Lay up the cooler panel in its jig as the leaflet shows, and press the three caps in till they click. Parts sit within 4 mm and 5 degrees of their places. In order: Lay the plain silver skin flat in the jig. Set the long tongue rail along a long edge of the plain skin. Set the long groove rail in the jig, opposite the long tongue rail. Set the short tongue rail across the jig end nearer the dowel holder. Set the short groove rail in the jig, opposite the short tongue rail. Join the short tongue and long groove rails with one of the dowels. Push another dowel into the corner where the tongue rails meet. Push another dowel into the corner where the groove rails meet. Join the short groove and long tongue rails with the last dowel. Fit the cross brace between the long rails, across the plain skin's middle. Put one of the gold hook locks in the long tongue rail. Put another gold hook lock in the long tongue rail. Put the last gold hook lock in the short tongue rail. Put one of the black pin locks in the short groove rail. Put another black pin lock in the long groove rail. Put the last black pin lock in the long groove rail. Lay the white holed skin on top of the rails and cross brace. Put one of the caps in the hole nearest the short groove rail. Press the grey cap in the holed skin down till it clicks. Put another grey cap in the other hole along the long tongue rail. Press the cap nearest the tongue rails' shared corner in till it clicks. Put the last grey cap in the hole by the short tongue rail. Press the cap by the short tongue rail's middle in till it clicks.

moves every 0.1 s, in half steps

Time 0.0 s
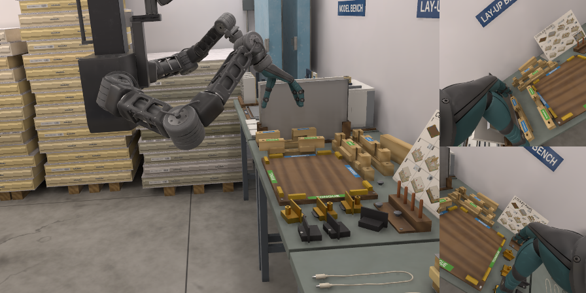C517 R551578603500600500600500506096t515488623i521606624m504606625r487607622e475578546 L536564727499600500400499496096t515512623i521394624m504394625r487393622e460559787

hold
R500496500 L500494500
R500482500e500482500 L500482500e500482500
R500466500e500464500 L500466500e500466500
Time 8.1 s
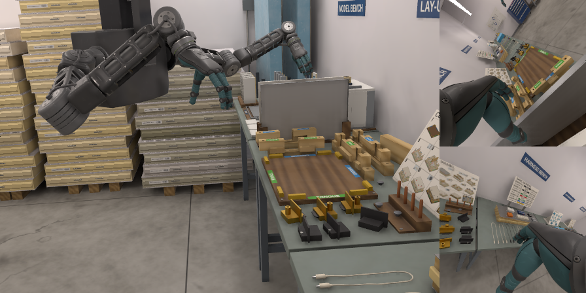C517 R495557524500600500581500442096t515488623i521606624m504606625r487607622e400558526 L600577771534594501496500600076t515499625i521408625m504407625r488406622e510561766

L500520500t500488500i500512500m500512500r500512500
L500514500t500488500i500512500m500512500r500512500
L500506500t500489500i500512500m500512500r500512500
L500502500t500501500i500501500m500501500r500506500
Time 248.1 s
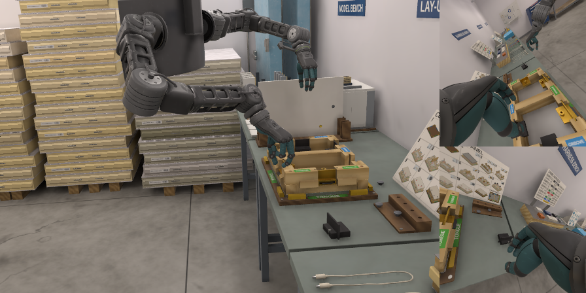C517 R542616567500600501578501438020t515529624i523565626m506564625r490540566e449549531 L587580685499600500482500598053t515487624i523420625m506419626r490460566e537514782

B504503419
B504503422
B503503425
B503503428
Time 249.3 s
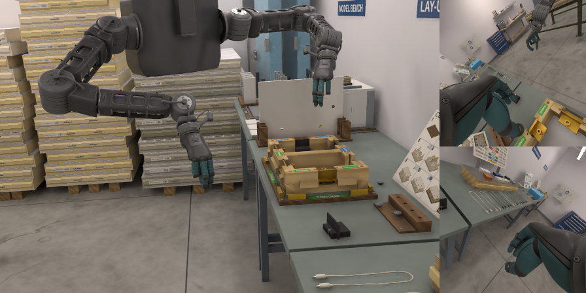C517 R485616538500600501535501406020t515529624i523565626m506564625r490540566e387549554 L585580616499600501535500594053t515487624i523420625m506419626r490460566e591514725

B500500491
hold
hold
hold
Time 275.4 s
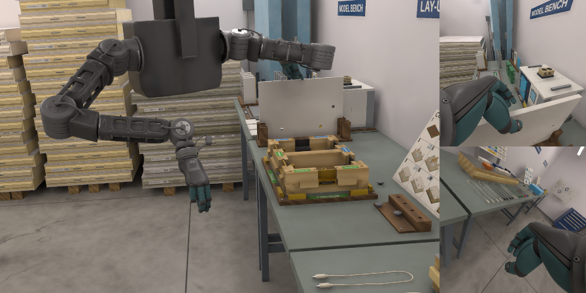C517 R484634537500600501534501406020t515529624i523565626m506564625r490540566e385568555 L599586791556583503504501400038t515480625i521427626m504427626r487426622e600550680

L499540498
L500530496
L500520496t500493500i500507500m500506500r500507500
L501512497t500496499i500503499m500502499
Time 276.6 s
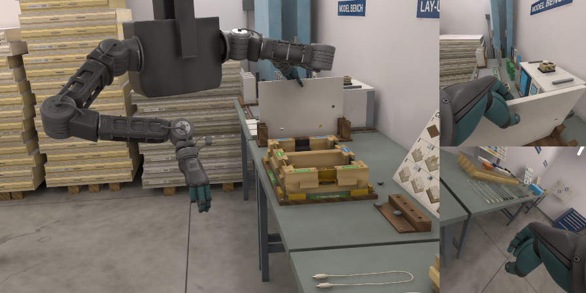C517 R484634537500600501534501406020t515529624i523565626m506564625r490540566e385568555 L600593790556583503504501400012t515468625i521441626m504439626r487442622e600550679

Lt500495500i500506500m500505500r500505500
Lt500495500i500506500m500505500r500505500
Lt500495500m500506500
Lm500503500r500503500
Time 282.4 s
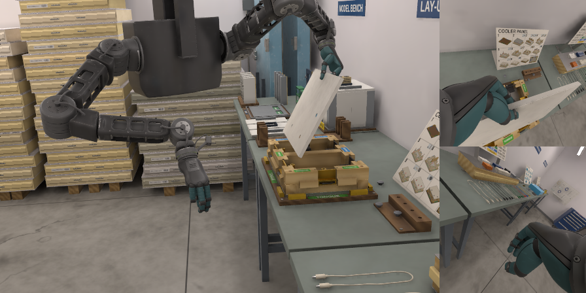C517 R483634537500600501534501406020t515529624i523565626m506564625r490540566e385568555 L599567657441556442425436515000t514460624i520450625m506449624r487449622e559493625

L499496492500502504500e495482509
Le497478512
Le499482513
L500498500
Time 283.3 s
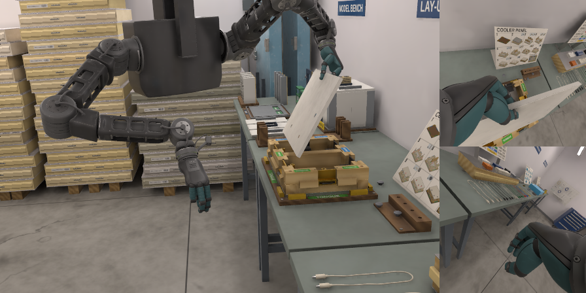C517 R483634537500600501534501406020t515529624i523565626m506564625r490540566e385568555 L598567656440556442425435515000t514460624i520450625m506449624r487449622e558489627

L503498501
hold
hold
L502498499
hold
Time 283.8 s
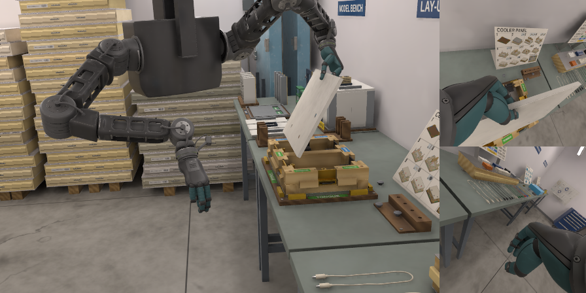C517 R483634537500600501534501406020t515529624i523565626m506564625r490540566e385568555 L598567656440556442425435515000t514460624i520450625m506449624r487449622e558489627

hold
L497506499502498504500e496492502
L490518498506494504500e490488502
L488526497508492503500e486484504
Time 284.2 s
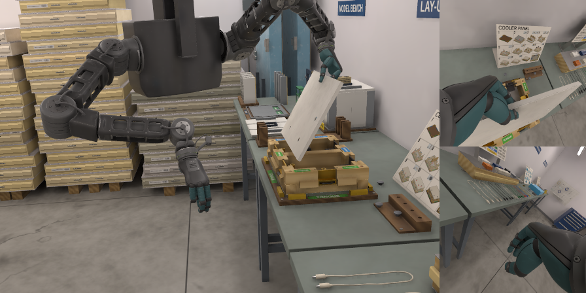C517 R483634537500600501534501406020t515529624i523565626m506564625r490540566e385568555 L597570656441557443425435511000t514460624i520450625m506449624r487449622e557488628

L489530496507492501500e489480509
L495530498503494503500e500480515
L504528500502496505500e515494515
L527530501502498510500e535514511
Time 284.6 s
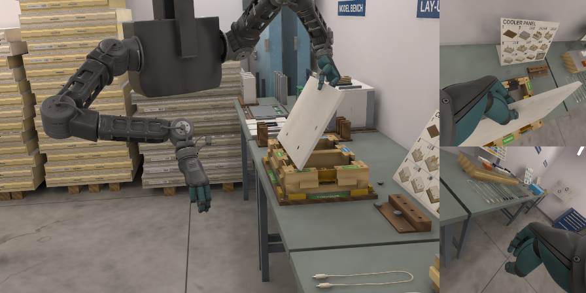C517 R483634537500600501534501406020t515529624i523565626m506564625r490540566e385568555 L596576655443558442425434507000t514460624i520450625m506449624r487449622e557485630

L546534501503496516500e551530511
L558538503503494521500e562540516
L561544504503494523500e565546519
L563552503503494523500
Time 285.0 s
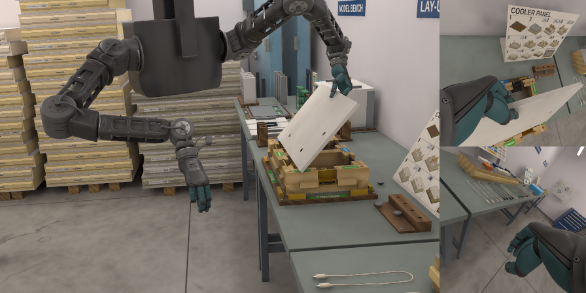C517 R483634537500600501534501406020t515529624i523565626m506564625r490540566e385568555 L608585656437551441435424503000t514460624i520450625m506449624r487449622e570493634

L561556504504494524500t506460475i498524487m499510494r502507497e561568515
L556560504506494524500e555574515
L554564503505494522500
L549566502505494522500
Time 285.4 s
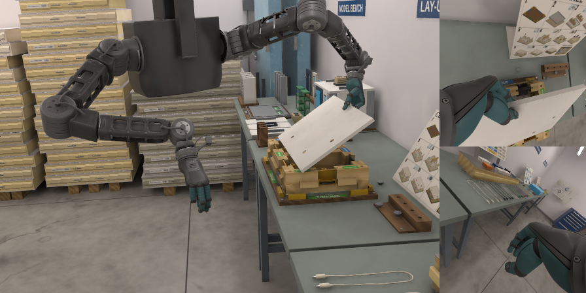C517 R483634537500600501534501406020t515529624i523565626m506564625r490540566e385568555 L621600657431540440451413498000t514460624i521450625m505449624r488448622e583509638

L545570502506496524500
L538572501508496523500
L533574501507496521500
L529572501506496519500
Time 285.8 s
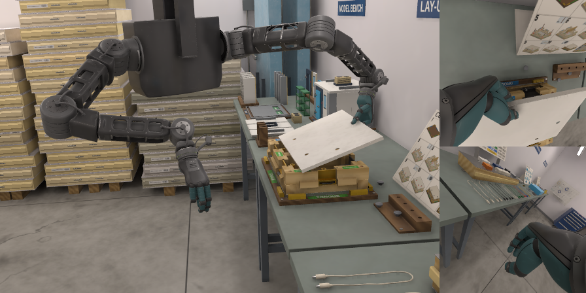C517 R484634537500600501534501406020t515529624i523565626m506564625r490540566e385568555 L628613657426531440466406494000t514460624i521450625m505449624r488449622e592526646

L522570501508496518500
L518562501506498515500e513558534
L513552501507498510500e508546529
L509538500505498507500i498523488m500508496r501506497
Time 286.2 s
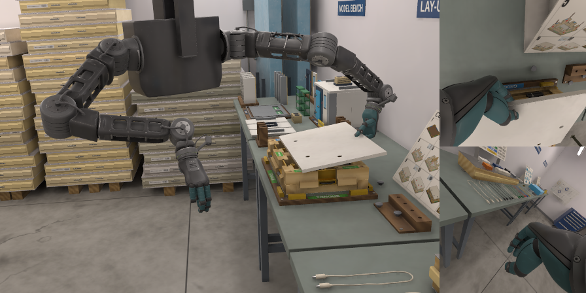C517 R483634537500600501534501406020t515529624i523565626m506564625r490540566e385567555 L632627657422522441481402489000t514461624i521450625m505450623r488449622e596541655

L506524499
L504512500504498498500
L502508499505498496500
L502506499505500491500
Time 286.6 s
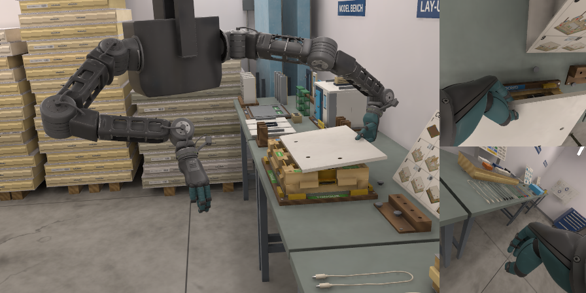C517 R484634537500600501534501406020t515529624i523565626m506564625r490540566e385568555 L632630657423520440483402489000t514461624i521449625m504450624r488449622e597545657

L502502499505500491500
L502500499r500504498
L502500499504500494500
hold
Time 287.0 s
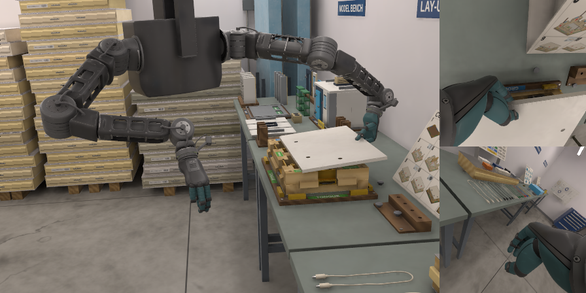C517 R483634537500600501534501406020t515529624i523565626m506564625r490540566e385568555 L633630657423522440482402488000t514462624i521449625m504450624r488449622e596544656

L502502499503500492500
hold
L502500499504500494500
L503502501
L503510503507500495500
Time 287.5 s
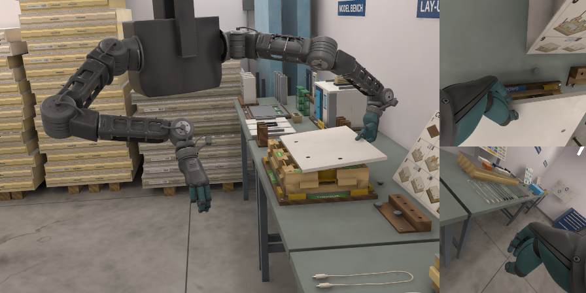C517 R483634537500600501534501406020t515529624i523565626m506564625r490540566e385568555 L633630657423523440481403488000t514462624i521448625m504450624r488449622e596544656

L504518505507502497500
L504520505507502497500e495532504
Re499502498 L504520505507500497500t507458475i498526486m501507496r501505498e496534502
L503520501505500498500e500528509
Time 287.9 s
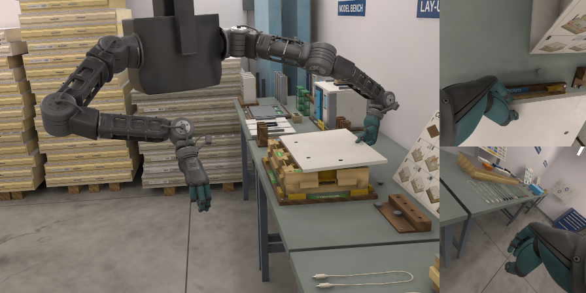C517 R484634537500600501534501406020t515529624i523565626m506564625r490540566e385567555 L633634658422523442483403485000t514462624i521447626m504450624r488449622e595550658

Re498508496 L503518501504500500500e502524510
L502512499504500498500e506512508
Re498512495 L503510497e504510500
L502504495e500504496
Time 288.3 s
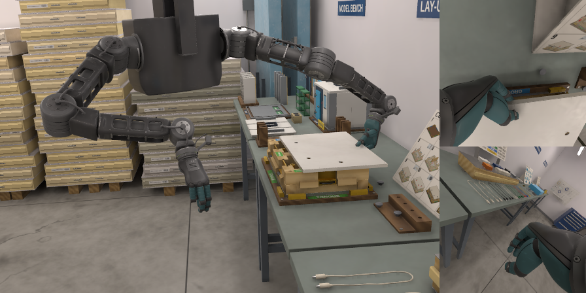C517 R483634537500600501534501406020t515529624i523565626m506564625r490540566e385567555 L633637658421520442486402485000t514462624i521448625m505450624r488449622e595554661

Re498508496 L501504493504500494500e498510490
L500504496503500497500e499510494
Re498508496 L499508498e498516496
L500506500e503508497
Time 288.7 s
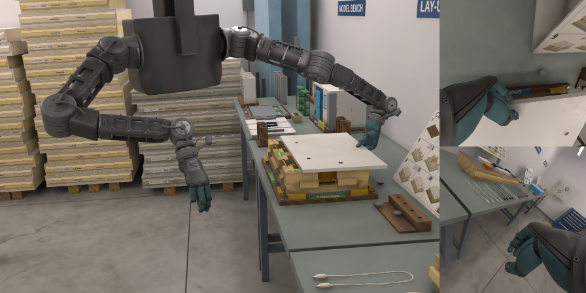C517 R484634537500600501534501406020t515529624i523565626m506564625r490540566e385567556 L633638657421519442487402485000t514462624i521448625m505450624r488449622e595557661

Re498506496 L500508500501500502500t504467484i498520491m500505497r500504498e501506502
L501504502t501488496i499507498m500502499r500501499e504502500
L501504502t500501500i500499500m500499500r500499500
L502502499500500496500t500503500i499498499m500497500r500497500
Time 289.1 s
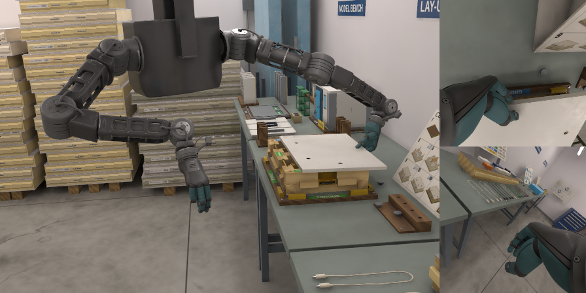C517 R483634537500600501534501406020t515529624i523565626m506564625r490540566e385568555 L633639658420517442490402485001t514463624i521445626m505449624r488448622e595559663

L504504498501498497500t500505500i500497499m500495500r500495500
L510502502502494499500t501515500i500485499m500483501r501482499
L517502504502490499500t501514500r500484500
L530502509501480497500t501508500i500490500r500490500e501514522
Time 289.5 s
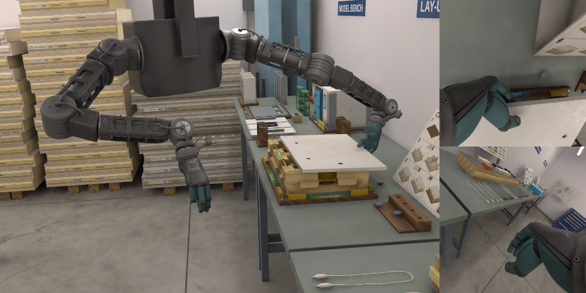C517 R484634537500600501534501406020t515529624i523565626m506564625r490540566e385568555 L635640658423517439490402485026t515475624i521434625m505434625r488433622e595560665

L544500511503472497500t500501500r500497500e499516527
L551498512505466496500r500499500e504510529
L550496509504466494500m499500500e504504518
L531488491501478493500e500494485
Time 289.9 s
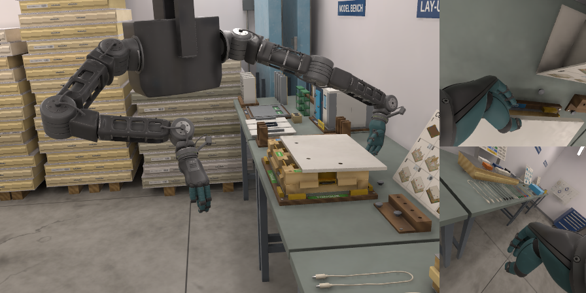C517 R484634537500600501534501406020t515529624i523565626m506564625r490540566e385568555 L646639659439522424491402480030t515476624i521431625m504431625r488430622e596562670

L511478475500490491500e499480452
L502476469499498492500
L498480477499500494500
L497488488
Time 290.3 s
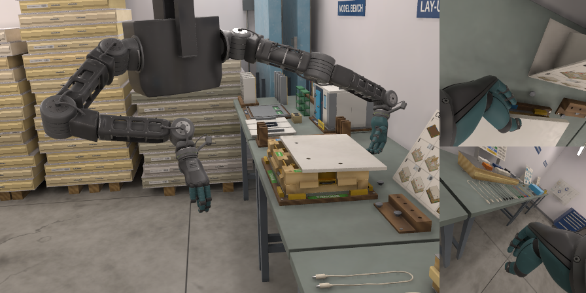C517 R484634537500600501534501406020t515529624i523565626m506564625r490540566e385568555 L648635654444525421486403480030t515476624i521431625m504431625r488430622e595558661

L499492492
L499496494499502498500
hold
L500500500500500500500
